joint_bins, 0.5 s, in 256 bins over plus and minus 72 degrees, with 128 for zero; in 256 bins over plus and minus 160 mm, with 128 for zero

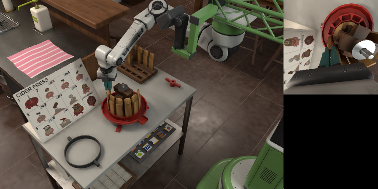R joints 2 101 -116 99 98 -63 -27, 788 320 188, 0 0 -100, -87 -50 0, 8. Torso joints 438. Base. Camera -80 1005 1172, 49 -54 -69, -74 -67 0

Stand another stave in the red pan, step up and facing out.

128 127 128 127 128 128 127 63 128 128 128 128
